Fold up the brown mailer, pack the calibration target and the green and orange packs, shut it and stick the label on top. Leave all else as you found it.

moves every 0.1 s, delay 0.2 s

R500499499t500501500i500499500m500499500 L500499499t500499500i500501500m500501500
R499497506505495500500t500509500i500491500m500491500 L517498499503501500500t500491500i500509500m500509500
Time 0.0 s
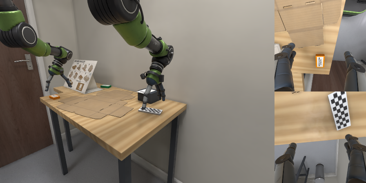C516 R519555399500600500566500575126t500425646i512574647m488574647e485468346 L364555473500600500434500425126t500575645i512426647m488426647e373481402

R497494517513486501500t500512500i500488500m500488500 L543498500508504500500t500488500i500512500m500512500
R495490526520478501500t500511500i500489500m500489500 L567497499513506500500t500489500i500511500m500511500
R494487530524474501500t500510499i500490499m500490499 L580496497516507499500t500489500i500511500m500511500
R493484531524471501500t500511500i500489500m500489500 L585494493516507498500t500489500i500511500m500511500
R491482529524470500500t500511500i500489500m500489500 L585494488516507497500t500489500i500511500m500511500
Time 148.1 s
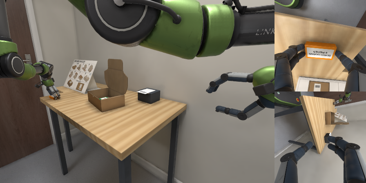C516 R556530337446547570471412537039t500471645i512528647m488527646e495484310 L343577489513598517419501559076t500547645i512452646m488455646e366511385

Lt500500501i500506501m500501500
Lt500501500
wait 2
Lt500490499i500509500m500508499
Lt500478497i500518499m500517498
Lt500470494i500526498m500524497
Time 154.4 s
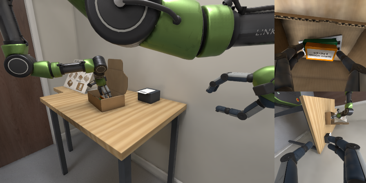C516 R556530337446547570471412537039t500471645i512528647m488527646e495484310 L446569459517598513439500579087t500553645i512448646m488449647e367513405

R474490545504487477500t500503499i500497499m500498500 L498453500500503499500i500500501
R469488554506484472500t500509498i500493499m500493499 L497446501500507497500t500499500i500502500m500501500
R467487557506483471500t500497501i500502501m500501501 L495449503499515494500t500490500i500510500m500509500
R466488557507483470500i500502501 L493453505499523491500t500487500i500511500m500512500
R467488557507483470500 L492457506499529489500t500488500i500512500m500512500
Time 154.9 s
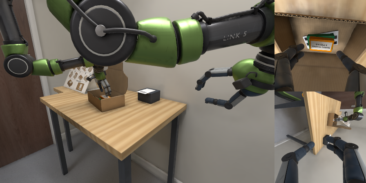C516 R549528350449557565447420528027t500478644i512522646m488523646e481496317 L446556459519597512442501582085t500552645i512451647m488449647e366513404

R466488557507484470500 L492459506500533487500t500488500i500512500m500512500
R467488557507484470500 L492461507500535485500t500488500i500512500m500512500
R467488557507484470500 L492461507500536484500t500488500i500512500m500512500
R467488557507483470500 L492461508500537484500t500497500i500503500m500503500
R467488557506483470500 L492461508500537484500t500488497i500510498m500510498
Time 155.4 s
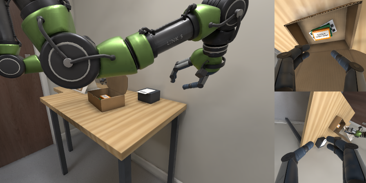C516 R537524373461570560415448505034t500474645i512525647m488525647e462506322 L444539461537593499481509598048t500533645i512468647m488467647e357513399

R467488557506483470500 L494468507500530487500t500498500i500502500m500502500
R467489556507484470500 L496479504t500488497i500509498m500509498
R473491545506487476500 L498490502501509496500t500502501i500499500m500499500
R482494528504492485500 Lt500494499i500505499m500506499
L499498499t500504502i500497501m500498501
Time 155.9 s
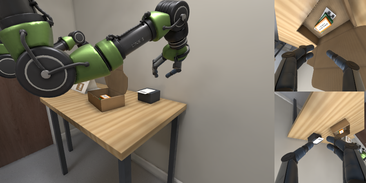C516 R524520395477577559403486481034t500474645i512525647m488525647e448510324 L442527463548586481522509597029t500523644i512477646m488476646e358513398

Lt500503501
R499499500501499499500
hold
hold
hold
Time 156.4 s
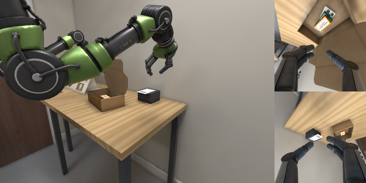C516 R521519400482578560403496476034t500474645i512525647m488525647e446510324 L442526463548585481524508597033t500526645i512476646m488475646e358513398

hold
hold
L500500499
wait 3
L499499499 B500501500
B497509500
B493523501
B489537503
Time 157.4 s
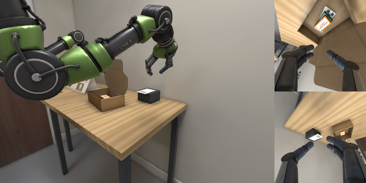C516 R521519400482578560403496475034t500474645i512525647m488525647e445510325 L442526463548585481524508597033t500526645i512475646m488475646e357513399

L493500504499500499500 B486548504
B484554504
B483555503
L501500498 B485550503
B488541503
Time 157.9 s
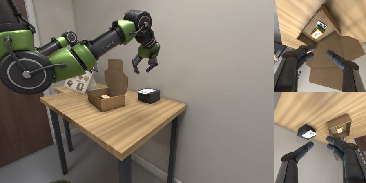C516 R501519417481578560403496474034t500474645i512525647m488525647e424511341 L421527478549585481523509597033t500526645i512475646m488475646e336513414

B492529502
R503501497 B496514501
hold
hold
hold
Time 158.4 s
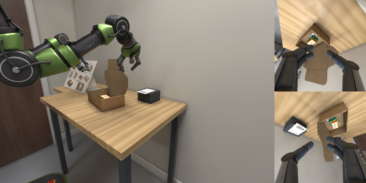C516 R487519428481578560404497474034t500474645i512525647m488525647e414510349 L407527489549585481522509597033t500526645i512475646m488475646e324513422

hold
hold
hold
hold
hold
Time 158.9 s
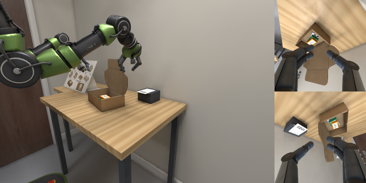C516 R488519427481578560404496474034t500474645i512525647m488525647e414510349 L408527488549585481522509597033t500526645i512475646m488475646e325513422

hold
hold
L499499500
hold
hold
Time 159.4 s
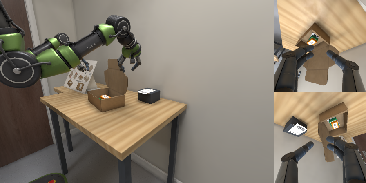C516 R488519427481578560404496474034t500474645i512525647m488525647e414510349 L408527488549585481522509597033t500526645i512475646m488475646e325513422

R498513509 L516499512500507497500
R497525518 L532499524500514495500
R497525518 L546499535499520492500
R498516512 L551499540499522491500
L552498541499522491500
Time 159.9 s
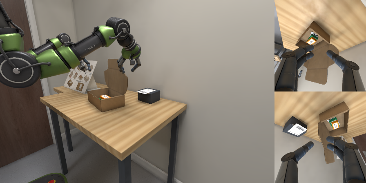C516 R487523430481578560404496474034t500474645i512525647m488525647e413511350 L413526492550584477530508595033t500526645i512475646m488475646e331513430

L549497538499521491500
L535497527500515493500
L520497515500509495500
R499499499
hold
